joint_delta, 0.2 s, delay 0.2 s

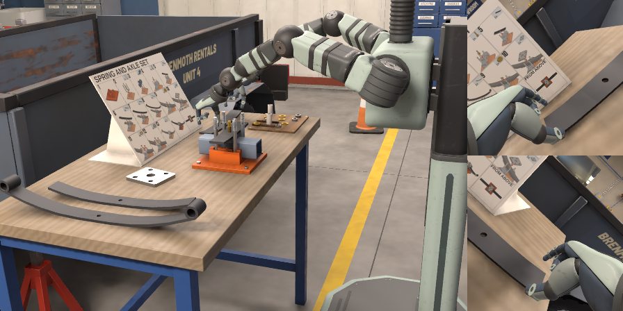R joints 113 37 39 70 23 -9 -40, 672 -297 845, 5 17 -98, 100 -1 5, 35, tips 12 7 104, 13 72 105, 5 37 62, -9 34 56. L joints 113 -17 24 57 21 -13 9, 673 -48 846, 4 -17 -98, -100 0 -4, 34, tips 13 -7 105, 13 -72 105, 5 -37 62, -8 -34 56. Torso joints 634. Base. Camera -79 1645 1388, 34 -88 -34, -93 -35 -3

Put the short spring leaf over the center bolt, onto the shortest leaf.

R469498498496478519504501t500500500i500500500m500500500r500500499 L469496491489495519500499t500500500i500500500m500500501r500500500 B500500500
